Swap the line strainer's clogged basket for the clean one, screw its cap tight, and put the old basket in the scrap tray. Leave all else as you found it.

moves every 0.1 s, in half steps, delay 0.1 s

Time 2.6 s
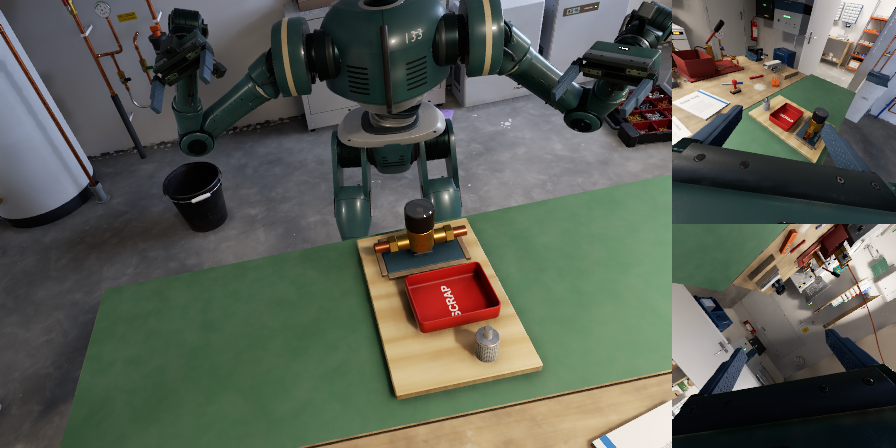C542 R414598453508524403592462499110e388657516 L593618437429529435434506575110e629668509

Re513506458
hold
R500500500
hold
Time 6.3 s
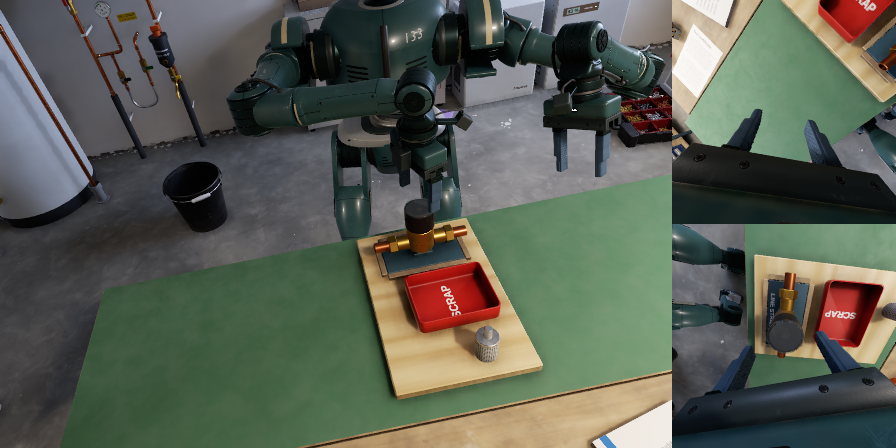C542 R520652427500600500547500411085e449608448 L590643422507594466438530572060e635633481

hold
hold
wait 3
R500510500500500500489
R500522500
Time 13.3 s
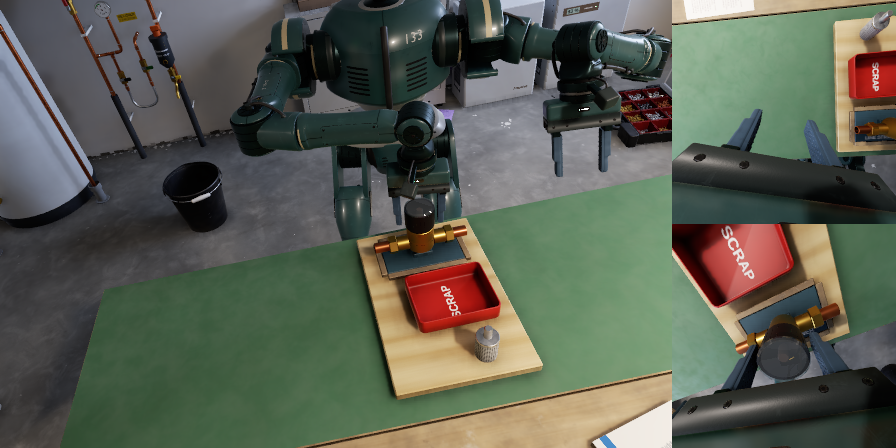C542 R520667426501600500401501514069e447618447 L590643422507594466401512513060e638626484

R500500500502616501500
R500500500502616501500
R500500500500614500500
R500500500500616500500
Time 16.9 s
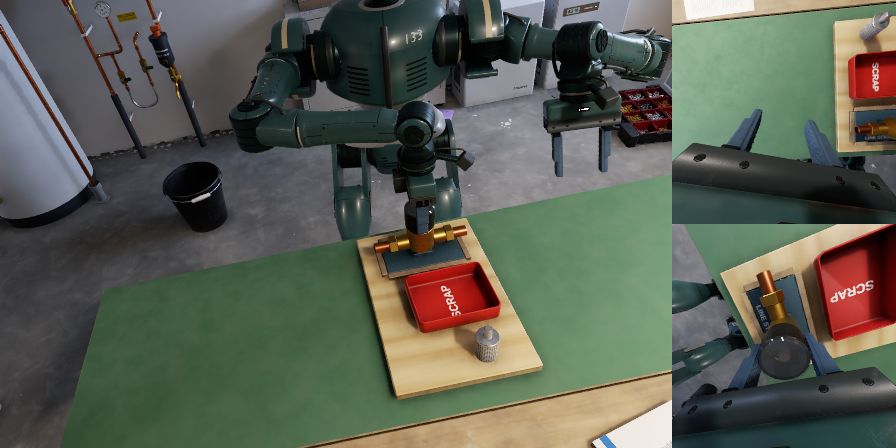C542 R520667426501600500508500400057e447616448 L590643422507594466402512513060e638626484

R500500500500410500500
R500500500500392500500
R500500500500386500500
R500500500500384500500
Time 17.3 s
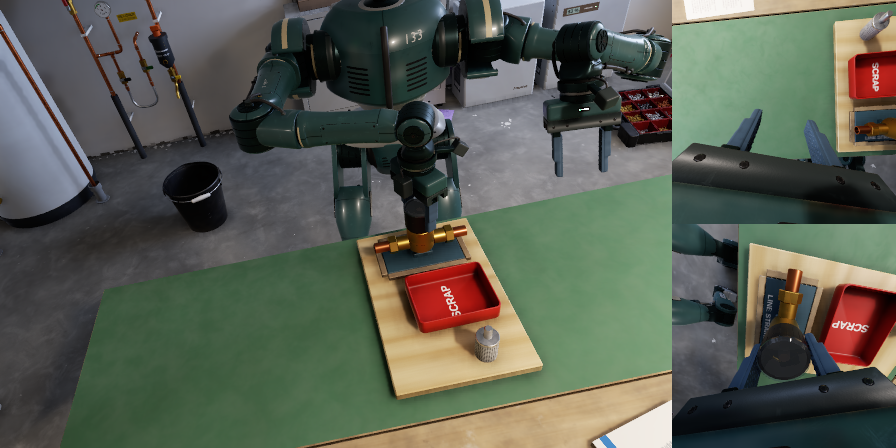C542 R520667426501600500553500415057e447616448 L590643422507594466402512513060e638626484

R500500500500384500500
R500498500500386500500
R500498500500384500500
R498498499498384499500
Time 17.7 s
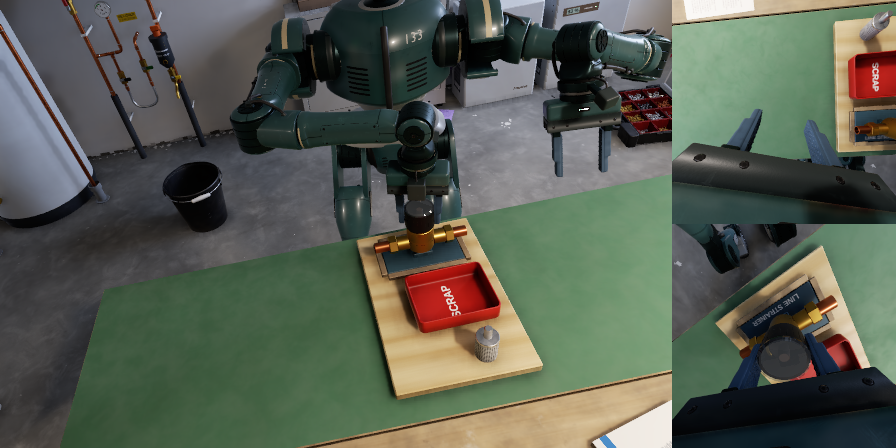C542 R520667426500600500598500481057e448617447 L590643422507594466402512513060e638626484

R498498499498384499500
R500498500500386500500
R500498500500386500500
R500498500499386497500
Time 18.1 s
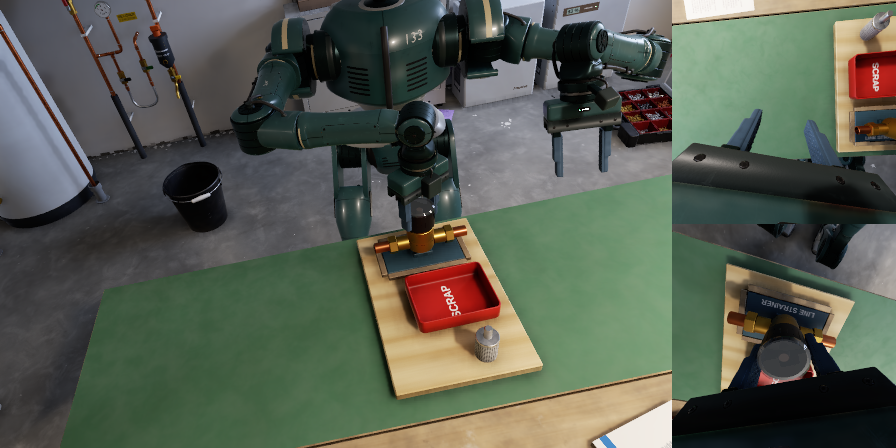C542 R520666426500600500574500567057e448617447 L590643422507594466402512513060e638626484

R498498499501384498500
R498498499501384498500
R500498500501384498500
R500496500501384498500
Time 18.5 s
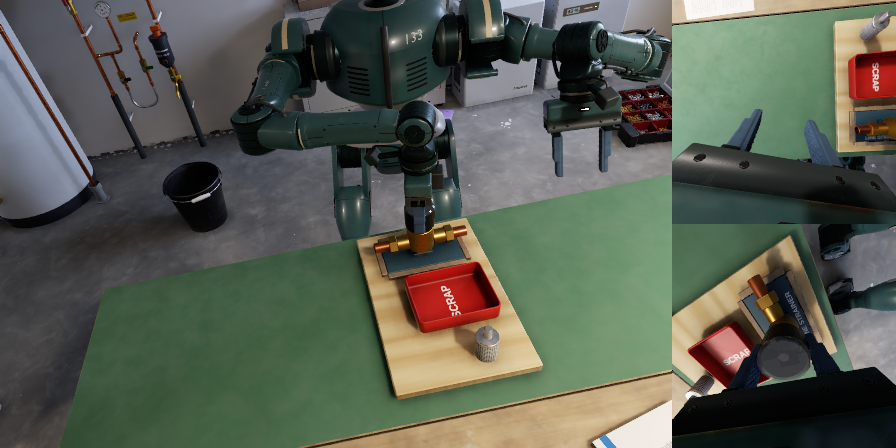C542 R520666426500600500501500600057e448617447 L590643422507594466402512513060e638626484

R500496500501384498500
R500496500501384498500
R498496499501384498500
R500496500501384498500
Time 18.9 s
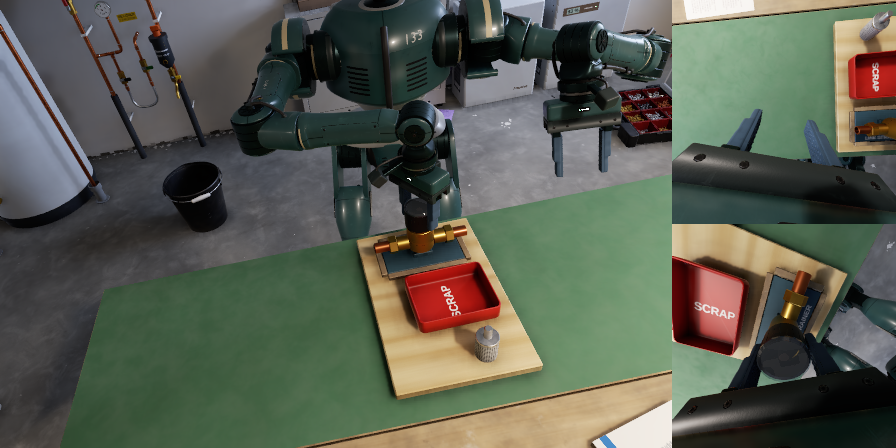C542 R520666426500600500427500569057e448618447 L590643422507594466402512513060e638626484

R500496500501386498500
R500496500501384498500
R500494500501384498500
R500494500500384500500
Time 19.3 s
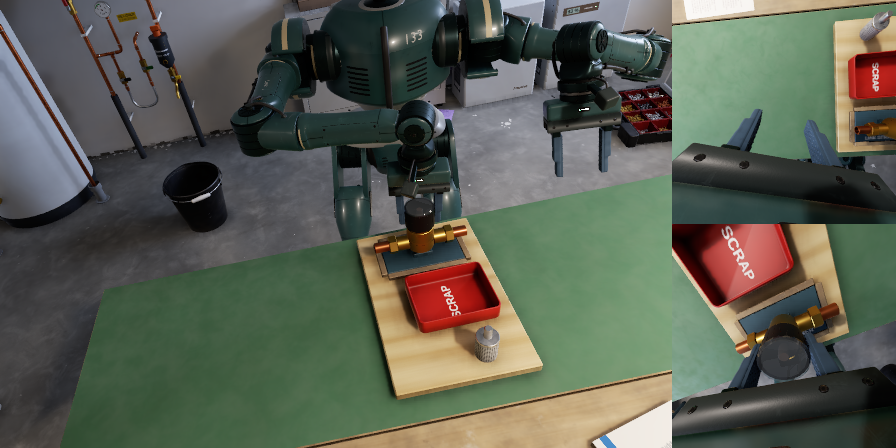C542 R520666426500600500400500494057e448618447 L590643422507594466402512513060e638626484

R500494500500386500500
R500494500500398500500
R500494500500418500500
R500494500500448500500
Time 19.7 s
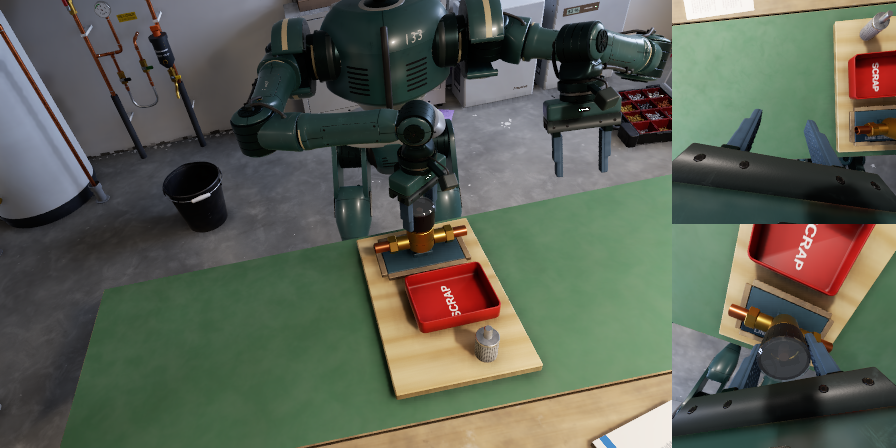C542 R520666426500600500435500424057e448618447 L590643422507594466402512513060e638626484

R500494500500476500500
hold
hold
R500496500500500500512
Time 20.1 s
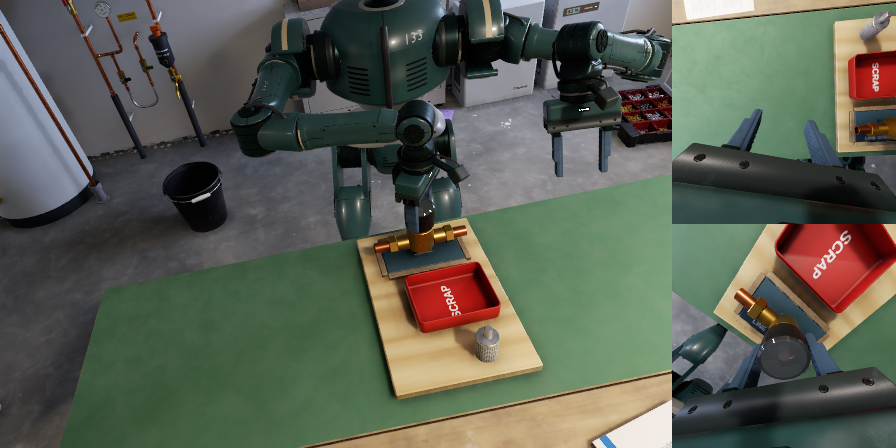C542 R520666426500600500454500411057e448618447 L590643422507594466402512513060e638626484

R500498500500504500500
R499504502502522501500
R500506500502548501500
R500502500500578500500
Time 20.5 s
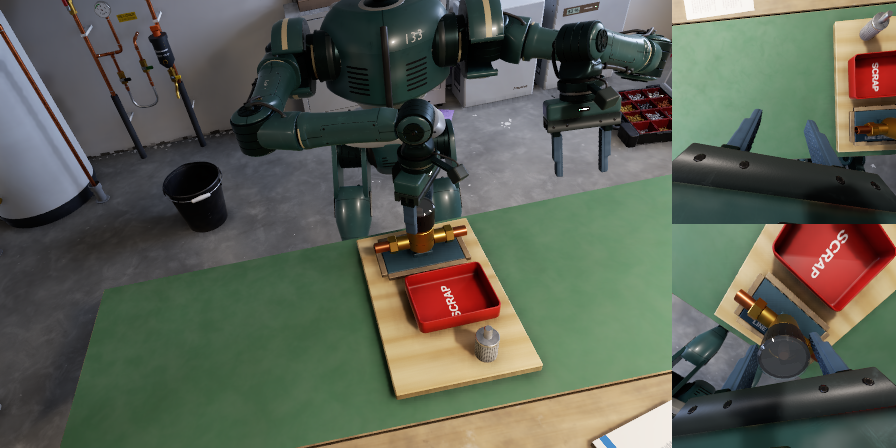C542 R520666426500600500449500414069e448618447 L590643422507594466402512513060e638626484

R500500500500600500500
R499500502500612500500
R498502499500616500500
R500500500500614500500
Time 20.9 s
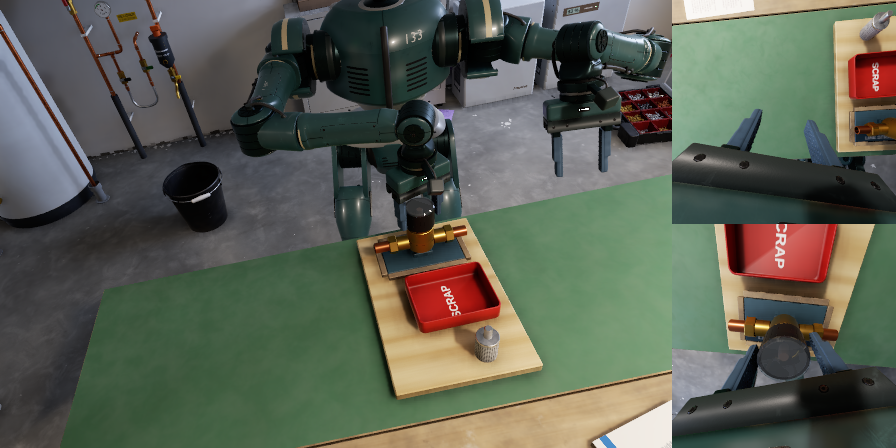C542 R520666426500600500411500454069e448618447 L590643422507594466402512513060e638626484

R500500500500616500500
R500500500500616500500
R500500500500614500500
R500500500501616498500
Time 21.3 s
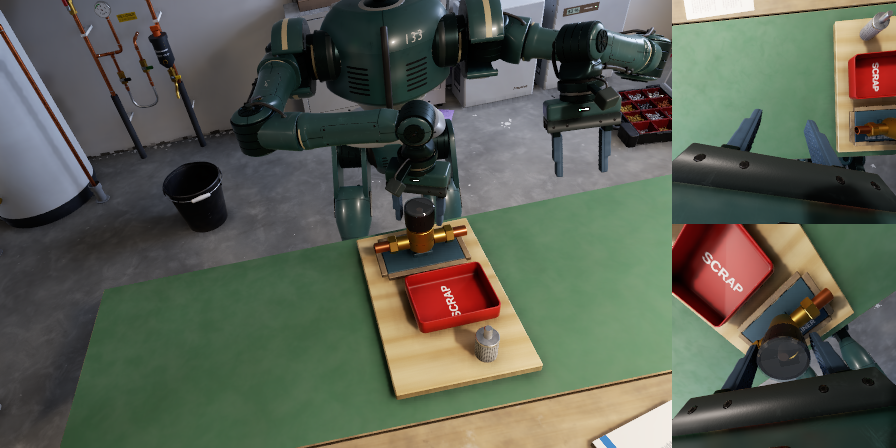C542 R520666426500600500410500543069e448618447 L590643422507594466402512513060e638626484

R500500500501616498500
R500500500500614500500
R500500500502614501500
R500500500500616500500
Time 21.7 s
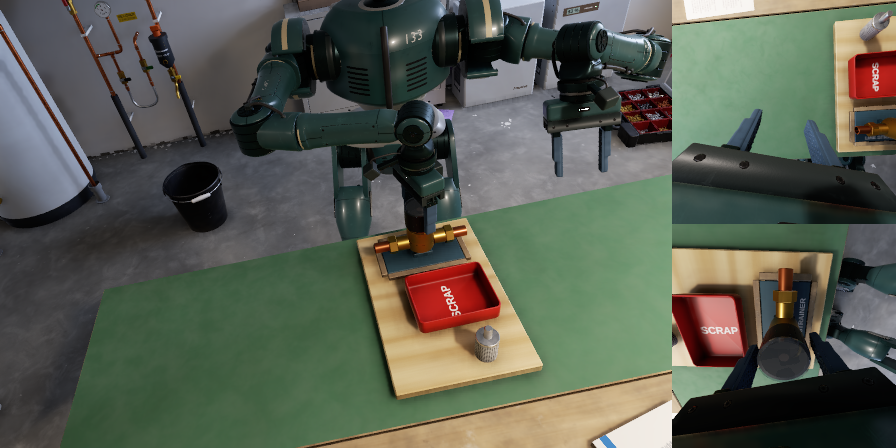C542 R520666426501600500470500595069e447618447 L590643422507594466402512513060e638626484

R500500500500616500500
R500500500500614500500
R500500500500616500500
R500500500500616500500e500490500
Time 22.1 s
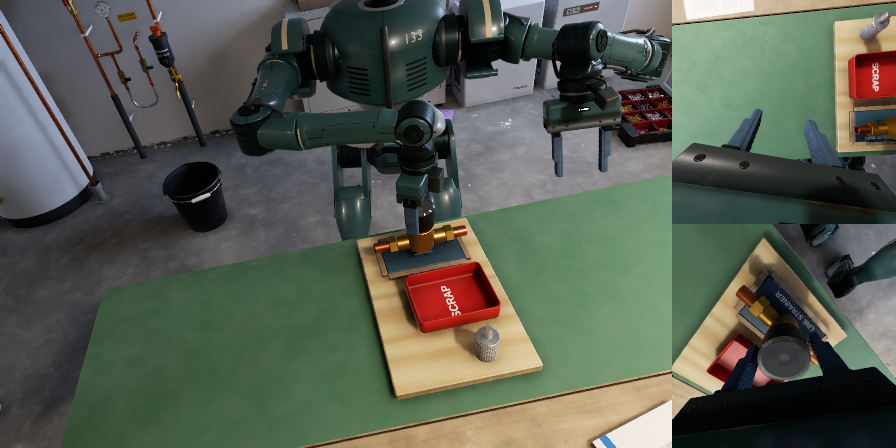C542 R520666426501600500549500587069e447618447 L590643422507594466402512513060e638626484

R500500500500616500500
R500500500502614501500
R499500502502614501500
R500500500500616500500
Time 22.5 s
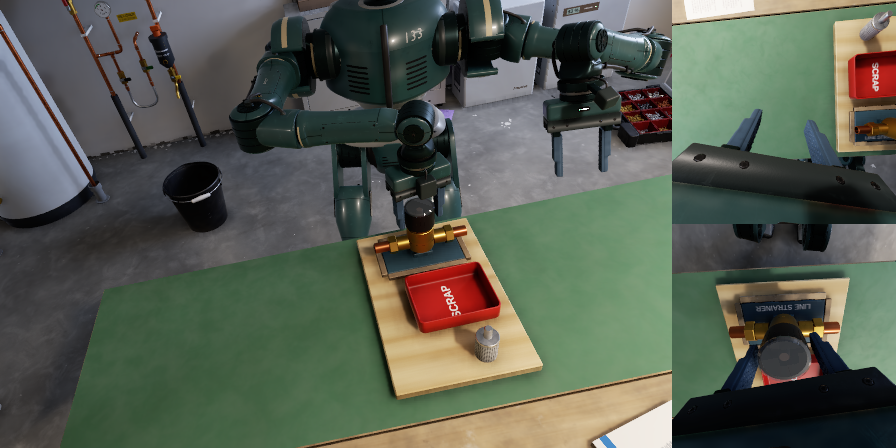C542 R520666426500600500595500533069e447616447 L590643422507594466402512513060e638625484

R500500500500614500500
R500500500500614500500
R500500500500616500500
R500500500500616500500
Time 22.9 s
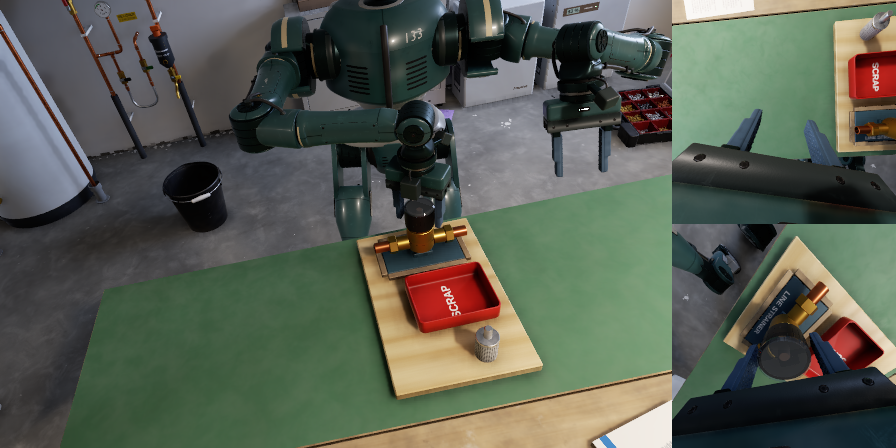C542 R520666426500600500583500444069e447616448 L590643422507594466402512513060e638625484

R500500500502612501500
R500500500502592501500
R500500500500568500500
R500500500500538500500
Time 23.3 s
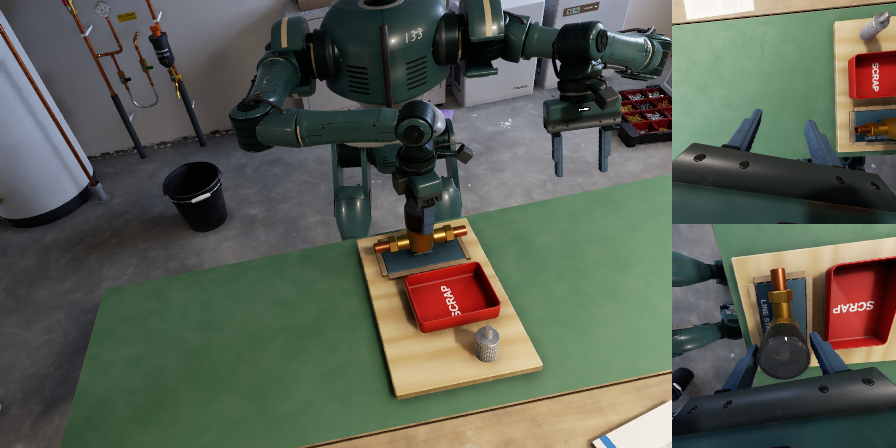C542 R520666426500600500527500404069e447615448 L590643422507594466402512513060e638625484

hold
hold
hold
R500500500500498500476
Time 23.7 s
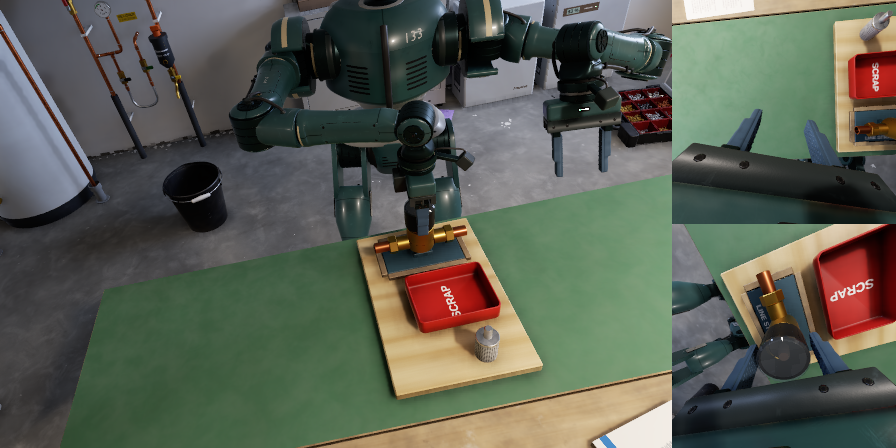C542 R520666426500600500504500400069e447615448 L590643422507594466402512513060e638625484

hold
hold
R500500500
hold
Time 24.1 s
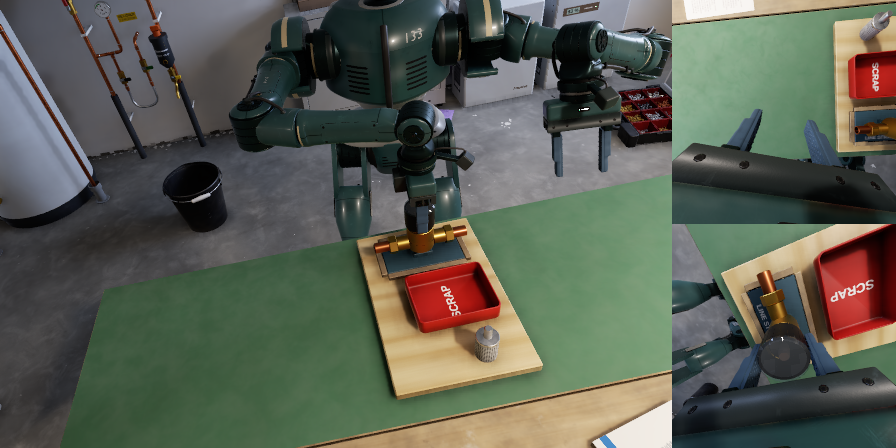C542 R520666426500600500505500400057e447615448 L590643422507594466402512513060e638625484

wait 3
R500500500500488500500
R500500500500466500500
R500500500498438499500
R500500500498410499500
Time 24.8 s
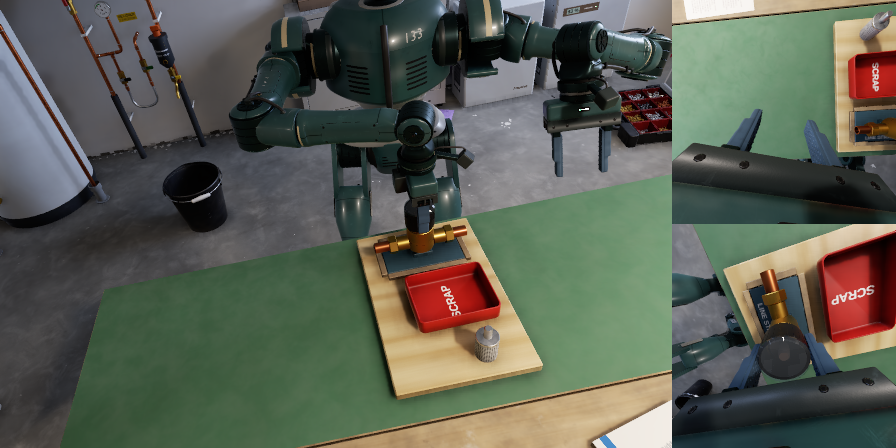C542 R520666426500600500515500401057e447615448 L590643422507594466402512513060e638625484

R500500500500392500500
R500500500498386499500
R500500500498384499500
R500500500499382497500
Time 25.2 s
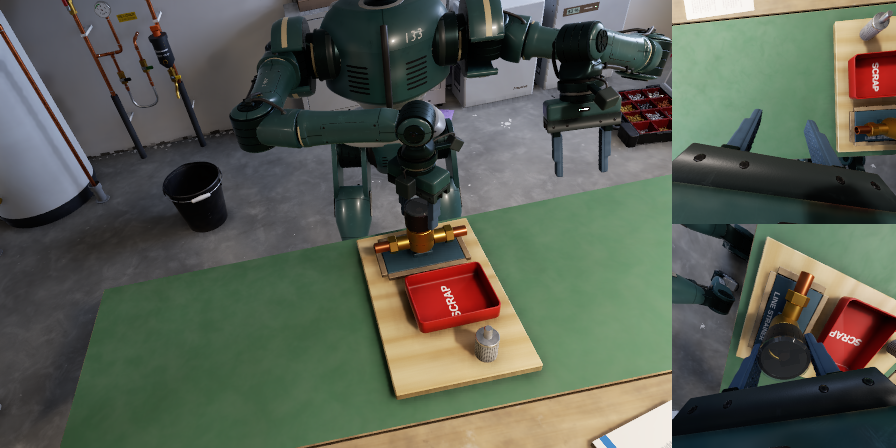C542 R520666426500600500576500435057e448616447 L590643422507594466402512513060e638625484

R500500500501386498500
R500498500501386498500
R500498500501386498500
R500498500501384498500
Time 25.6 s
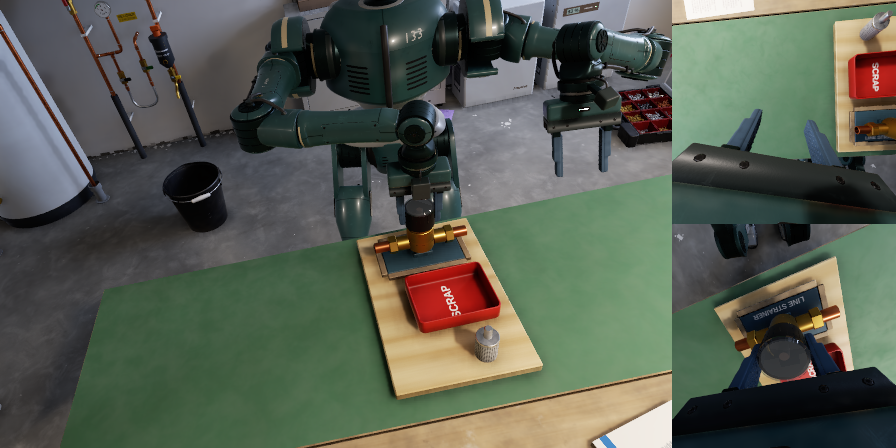C542 R520666426500600500599500511057e448616447 L590643422507594466402512513060e638625484

R500498500501384498500
R500498500501384498500
R500498500501384498500
R500498500501384498500
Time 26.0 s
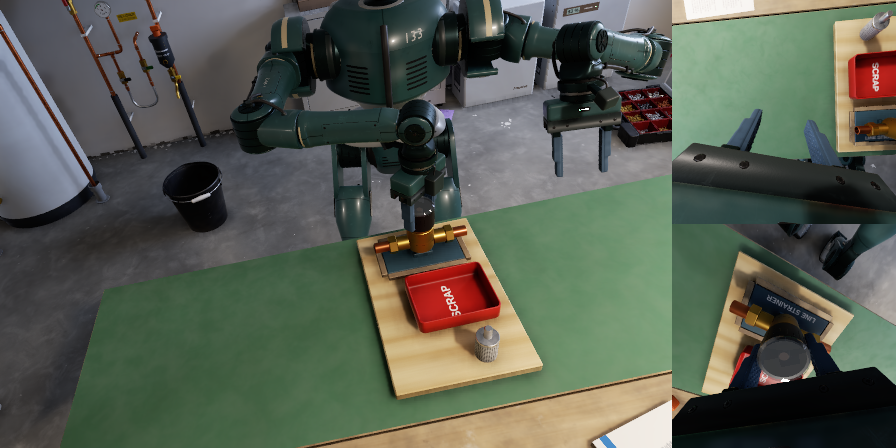C542 R520666426500600500559500581057e448616447 L590643422507594466402512513060e638625484

R499498502501386498500
R499498502501386498500
R499498502501384498500
R500496500503384499500
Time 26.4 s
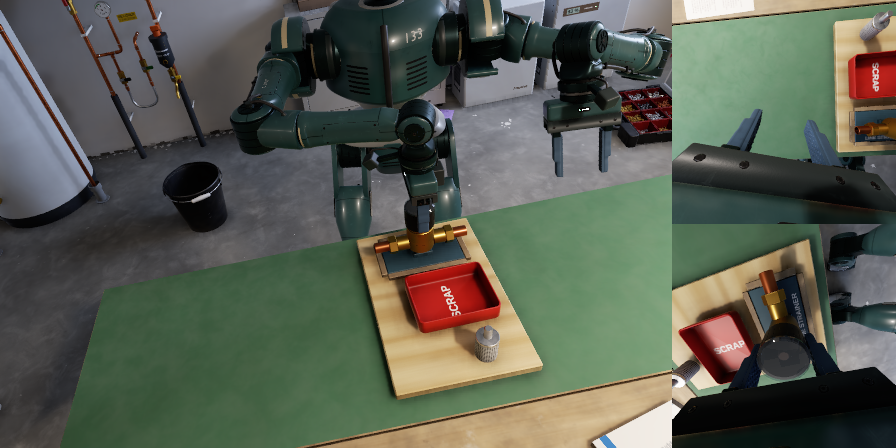C542 R520666426500600499481501598057e448617447 L590643422507594466402512513060e638625484

R500496500502384501500
R500496500500384500500
R500496500500384500500
R500496500500386500500
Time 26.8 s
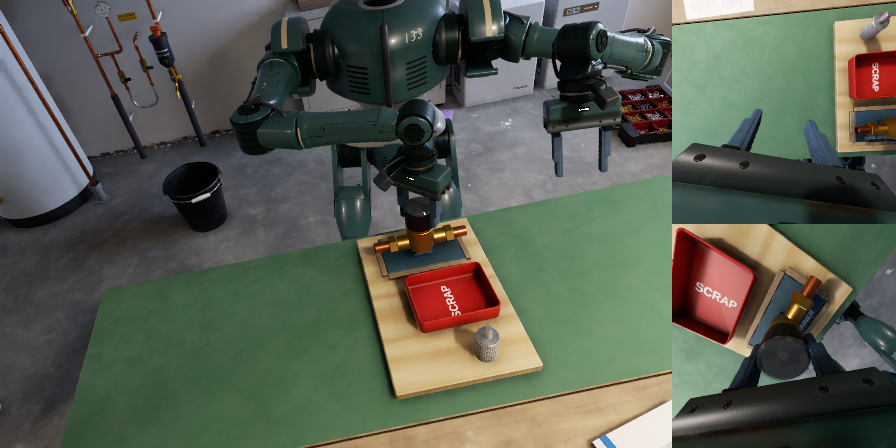C542 R520666426500600499415501553057e447617447 L590643422507594466402512513060e638625484

R500496500500384500500
R500494500500384500500
R500494500500384500500
R500494500500386500500
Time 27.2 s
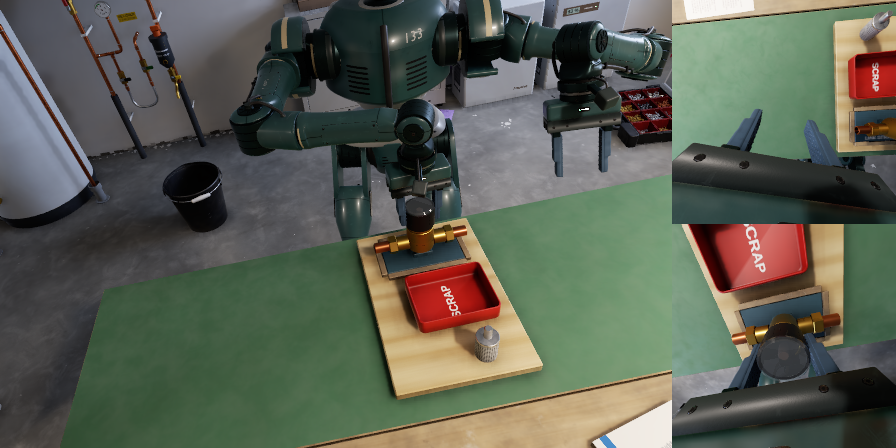C542 R520666426501600500404501473057e447617447 L590643422507594466402512513060e638625484

R500494500500396500500
R500494500500420500500
R500494500500448500500
R500494500500476500500
